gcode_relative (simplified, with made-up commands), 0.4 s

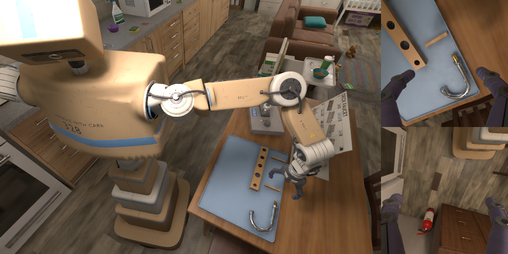R 296 -337 1163, 0 0 -100, 0 100 0, 126, tips 0 -74 146, 0 74 147. L 20 700 903, -5 1 -100, 67 75 -3, 96, tips 0 58 146, 0 -55 147. Base. Camera 401 395 1663, -64 -14 -76, -19 98 -2

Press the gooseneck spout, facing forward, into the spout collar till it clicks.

T1 G91 G1 X-0.3 Y-0.2 Z0.0
T2 G91 G1 X14.0 Y4.7 Z-11.1 A2.4 B0.8 C29.0 S69.3
T2 M100 (thumb) 0.0 -9.7 -0.3
T2 M100 (index) 0.0 14.3 -0.3
